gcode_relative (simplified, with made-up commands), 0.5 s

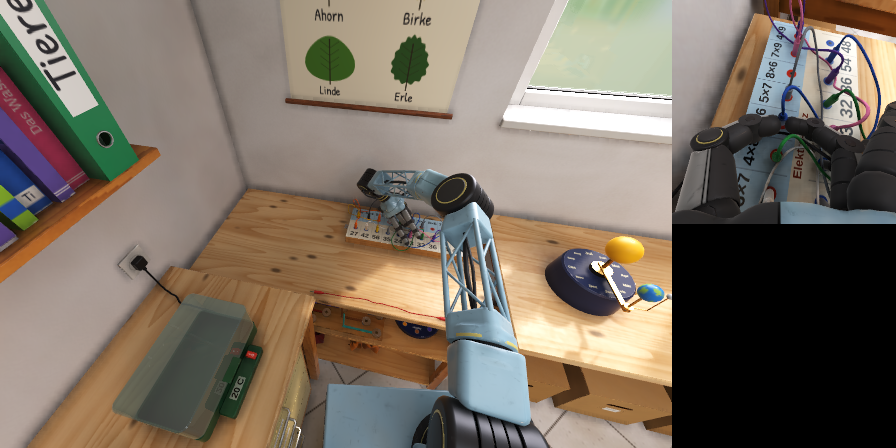R 894 -80 71, -6 -71 -70, -100 4 5, 4, tips 0 -16 159, 30 126 156, 0 11 161, -30 121 160. Base. Camera 21 207 931, 70 4 -72, 5 -100 0

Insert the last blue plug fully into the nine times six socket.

G91 G1 X-1.2 Y-0.1 Z-5.1 A0.0 B0.0 C0.0 S0.1
